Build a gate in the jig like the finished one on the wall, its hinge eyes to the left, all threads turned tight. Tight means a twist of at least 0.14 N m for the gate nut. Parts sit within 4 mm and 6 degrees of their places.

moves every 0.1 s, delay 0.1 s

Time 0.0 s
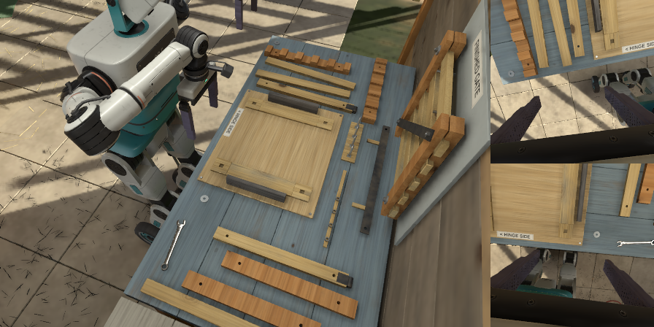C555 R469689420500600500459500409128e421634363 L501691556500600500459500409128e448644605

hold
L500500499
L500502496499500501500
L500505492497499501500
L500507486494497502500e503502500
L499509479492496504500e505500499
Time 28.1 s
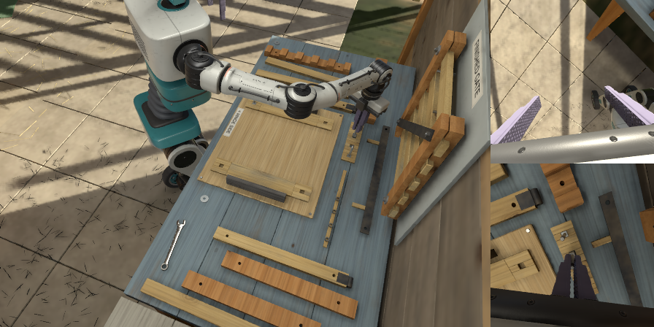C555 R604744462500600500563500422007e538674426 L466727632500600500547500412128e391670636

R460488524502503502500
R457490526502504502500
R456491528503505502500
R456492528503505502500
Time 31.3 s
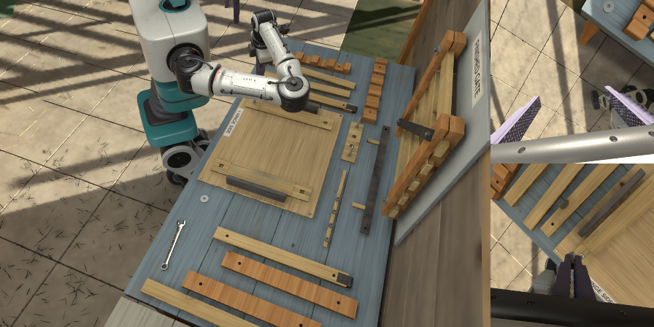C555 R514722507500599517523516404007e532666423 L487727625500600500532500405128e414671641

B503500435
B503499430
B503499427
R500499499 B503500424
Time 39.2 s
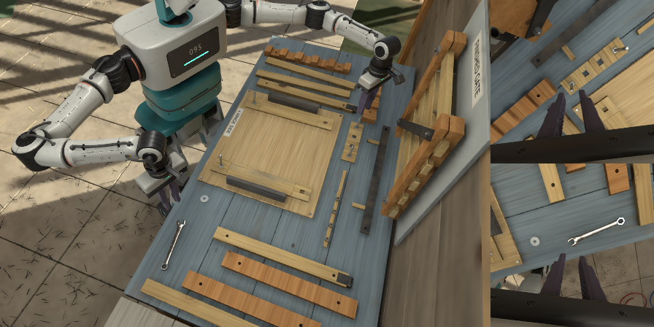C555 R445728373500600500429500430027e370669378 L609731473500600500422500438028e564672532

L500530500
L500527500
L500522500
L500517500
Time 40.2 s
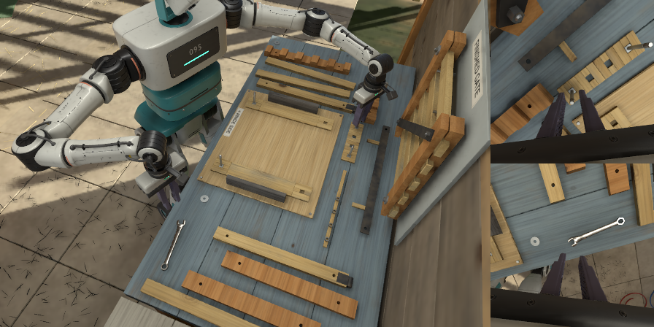C555 R445728373500600500429500430027e370669378 L610747473500600500422500438028e563679533

hold
hold
hold
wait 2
L499490500
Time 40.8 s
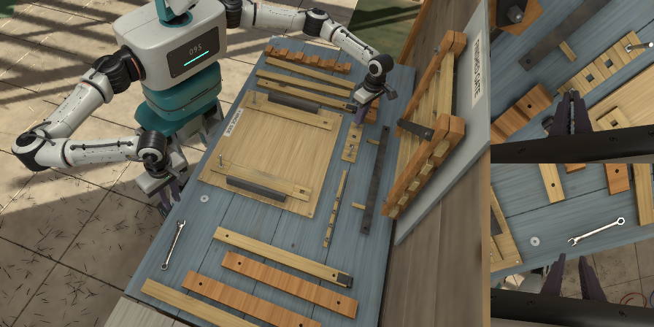C555 R445728373500600500429500430027e370669378 L610747473500600500422500438006e563679533

L495482500500500501500
L480483503499500503500
L464490505497500506500e500496526
L454496507496500508500
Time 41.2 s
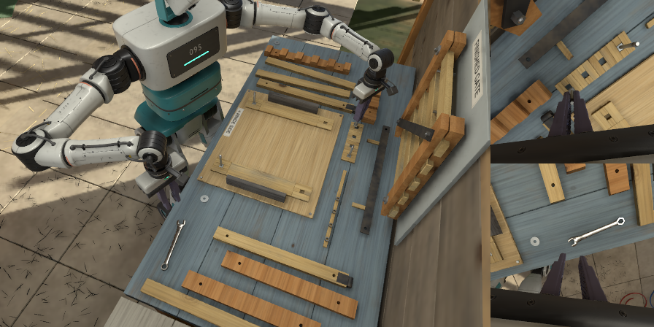C555 R445728373500600500429500430027e370669378 L606742473498600499422498438006e563678536

L450500508496500510500
L454501507497500509500
L462502506498500506500
L477501503
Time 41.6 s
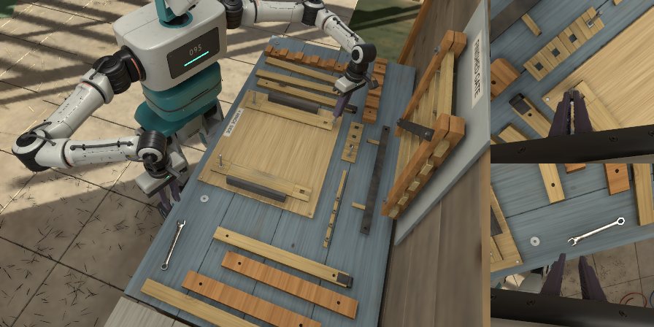C555 R445727373500600500429500430027e370670378 L585741476487599493423486438006e562678549

L492500501500500502500
hold
hold
L500503500
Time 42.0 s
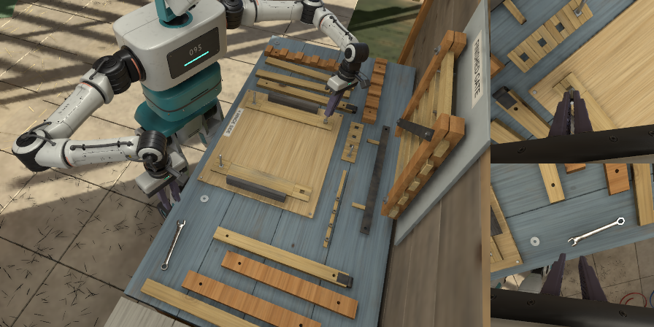C555 R445728373500600500429500430027e370670378 L580741477484598493423483438006e561679552

L501506500
L501506500
L501503500
L502502501
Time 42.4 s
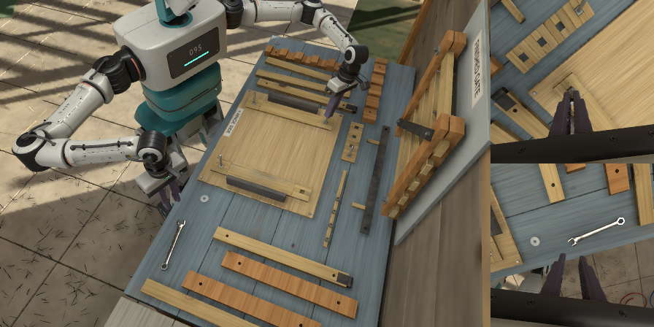C555 R445728373500600500429500430027e370670378 L580743477484598493423483438006e561679551

L504502501
L505502502
L504502502501500499500
L502504501502500495500
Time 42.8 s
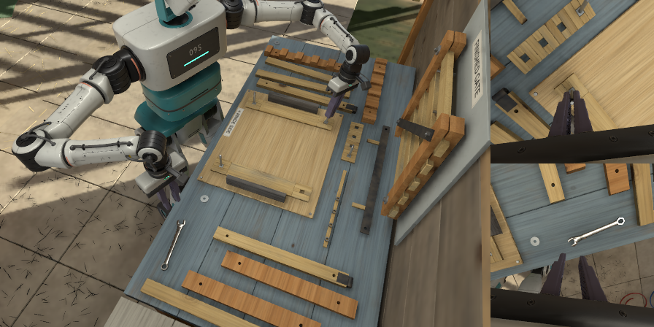C555 R445728373500600500429500430027e370670378 L581743478483598492423482438006e561679551

L499504499503500491500
R500500500 L498504498504499488500
L497504498505499489500
L498502498503500493500
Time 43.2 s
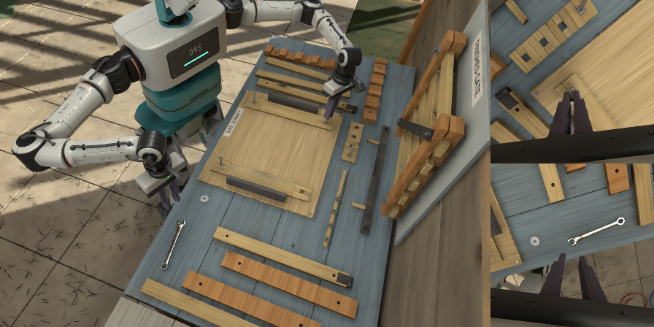C555 R445728373500600500429500430027e370670378 L580745477494600497422494438006e561679551

hold
hold
hold
L500501500500500500520
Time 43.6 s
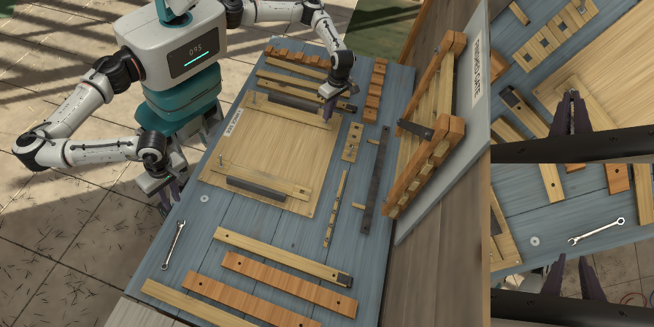C555 R445728373500600500429500430027e370670378 L579745477500600500422500438006e562679550

hold
hold
hold
hold
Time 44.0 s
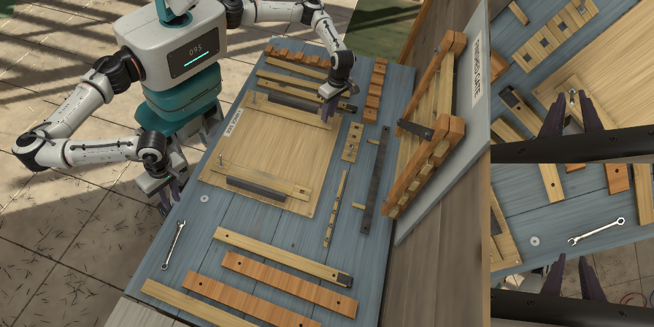C555 R445728373500600500429500430027e370670378 L579745477500600500422500438026e562679550

hold
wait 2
L500490500
L501479499
L503471492
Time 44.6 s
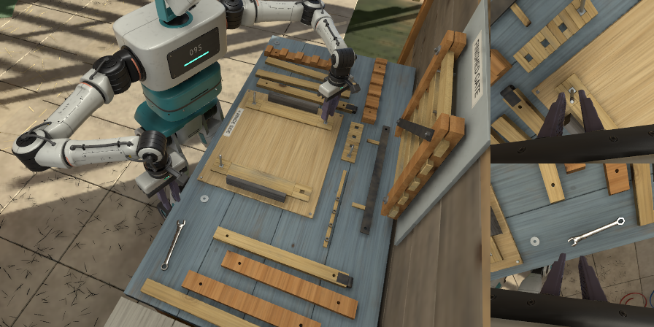C555 R445728373500600500429500430027e370670378 L579742477500600500422500438026e562679550

L507469482498500499500e504488484
L512478468495500496500
L517489456493500494500
L520496450491500493500
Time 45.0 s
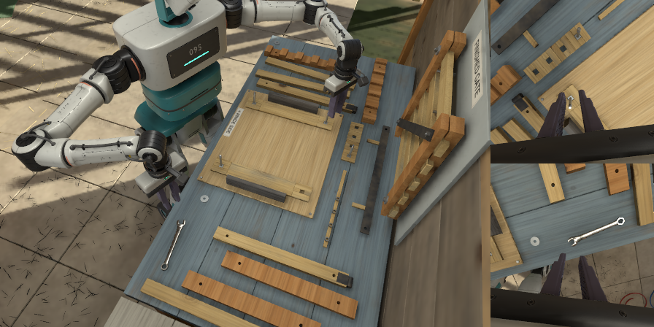C555 R445728373500600499429500430027e370670378 L583731466504600495422500438026e563675544

L520498450491500493500
L518499455493500494500
L515499463495500495500
L509500478
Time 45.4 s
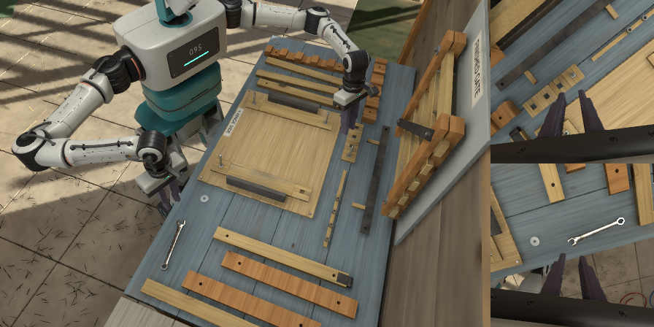C555 R445728373500600499429500430027e370670378 L591730446513598484422500438026e564676530

L503500493
hold
hold
L506510493
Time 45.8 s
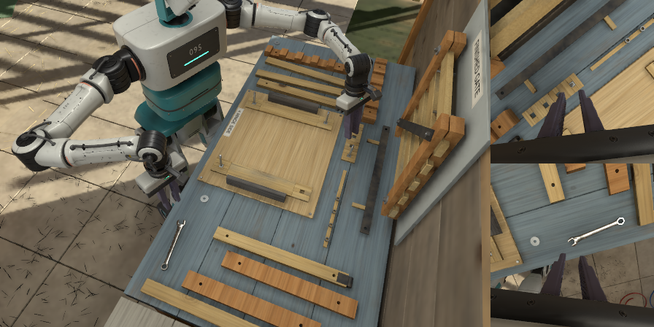C555 R445728373500600500429500430027e370670378 L593730442514597483422500438026e563676525

L512521487e498503485
Re500498501 L508529490
L503531496499500500500
L500528500
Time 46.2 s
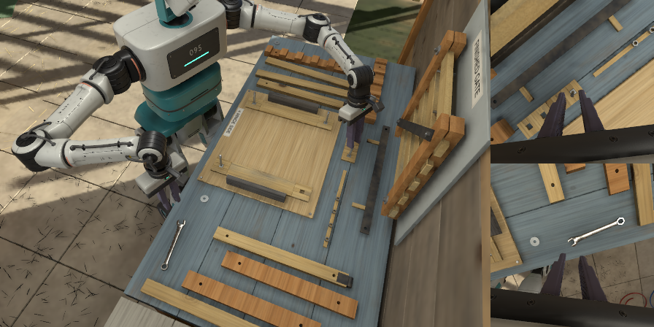C555 R445728373500600500429500430027e370669378 L596740438514598483422500438026e562678521

L500521501
L500510500
hold
L500500500
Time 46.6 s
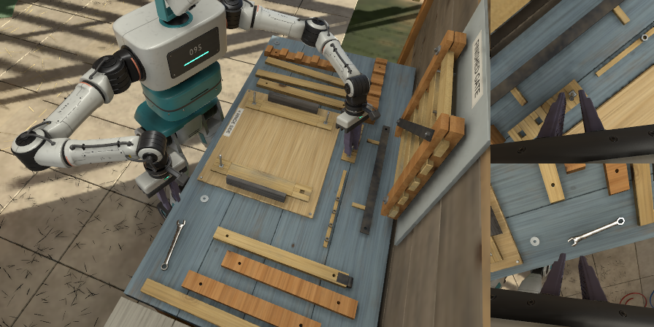C555 R445728373500600500429500430027e370669378 L596747438514597482422500438026e562682521

hold
L500500500500500500474
hold
hold
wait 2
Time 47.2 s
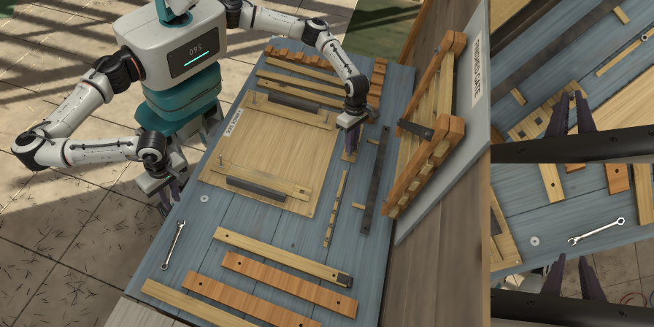C555 R445728373500600500429500430027e370669378 L596747438514597482422500438007e562682521

hold
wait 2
L500490500
L497480498
L486477488500500501500
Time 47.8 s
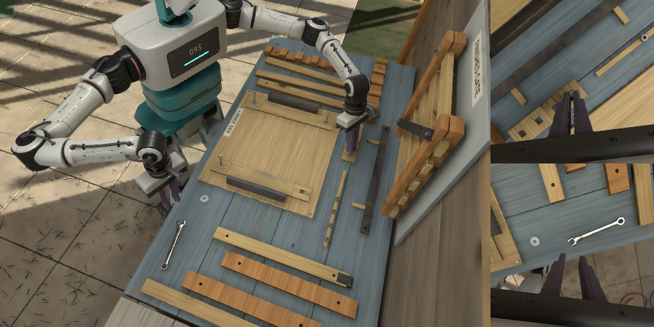C555 R445728373500600500429500430027e370669378 L596746438514597482422500438006e562681522

L474479478499500502500
L466486471499500503500
L463492468498500504500
L461497467498500504500
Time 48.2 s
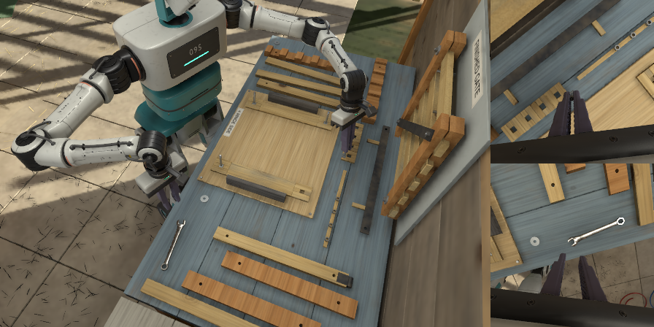C555 R445728373500600500429500430027e370669378 L586737430512597481422497438006e561679516

L461500467498500505500
L461501467498500505500e490501473
L460500466498500504500e489498475
L461501466497500504500
